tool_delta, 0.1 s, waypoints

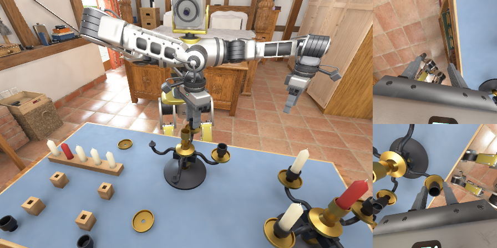R 26 341 488, -1 100 1, -46 -1 89, 37. L 395 323 569, 0 100 0, -67 0 -74, 67. Base. Camera 488, 1 59 81, 100 -1 0

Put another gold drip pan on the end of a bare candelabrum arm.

R518510450501500500500 L501500500500500501500 B500500500
